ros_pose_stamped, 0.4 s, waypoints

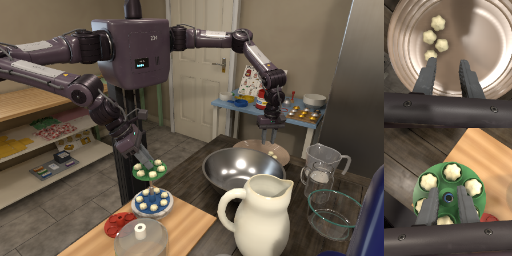R 454 -241 186, 34 41 -85, 77 -63 0, 24. L 557 325 89, 0 0 -100, -64 -77 0, 30. Base. Camera 1023 -602 618, -65 63 -43, 70 72 0
right_pose: {position: {x: 0.4539, y: -0.2406, z: 0.1855}, orientation: {x: -0.869, y: -0.411, z: -0.249, w: 0.117}}
right_gripper: {position: 0.0238}
left_pose: {position: {x: 0.5571, y: 0.3251, z: 0.0890}, orientation: {x: -0.940, y: 0.341, z: -0.001, w: 0.001}}
left_gripper: {position: 0.0304}
base: {forward: 0.0000, left: 0.0000, turn_left: 0.000}

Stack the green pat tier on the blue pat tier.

right_pose: {position: {x: 0.4535, y: -0.2408, z: 0.1475}, orientation: {x: -0.869, y: -0.410, z: -0.249, w: 0.117}}
right_gripper: {position: 0.0189}
left_pose: {position: {x: 0.5570, y: 0.3252, z: 0.0891}, orientation: {x: -0.940, y: 0.341, z: -0.002, w: 0.000}}
base: {forward: 0.0001, left: 0.0000, turn_left: 0.000}
